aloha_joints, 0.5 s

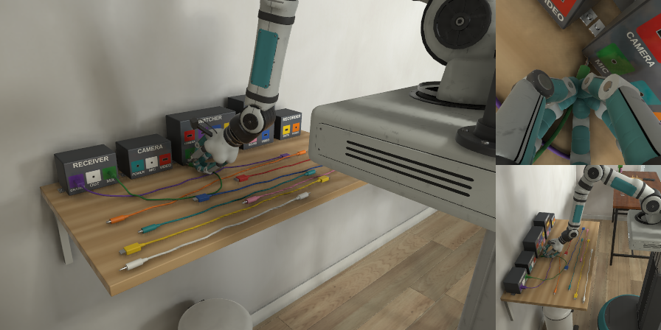R joints -1 57 110 -21 -37 115, 685 65 937, 72 23 -66, 9 -97 -24, 3, tips 0 -9 145, 6 -2 144, 6 7 145, -3 9 145, -7 -4 145. Torso joints 862. Base. Camera -161 588 1336, 71 -59 -38, -63 -77 1
[-0.016, 0.995, 1.927, -0.369, -0.648, 1.999, 0.02, 0.000, -0.009, 0.145, 0.006, -0.002, 0.144, 0.006, 0.007, 0.145, -0.003, 0.009, 0.145, -0.007, -0.004, 0.145, 0.862, 0.000, 0.000, 0.000]

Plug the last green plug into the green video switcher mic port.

[-0.013, 0.952, 1.968, -0.375, -0.652, 2.002, 0.24, 0.000, 0.020, 0.121, -0.029, 0.010, 0.106, -0.018, -0.025, 0.105, 0.018, -0.025, 0.105, 0.031, 0.011, 0.105, 0.862, 0.000, 0.000, 0.000]
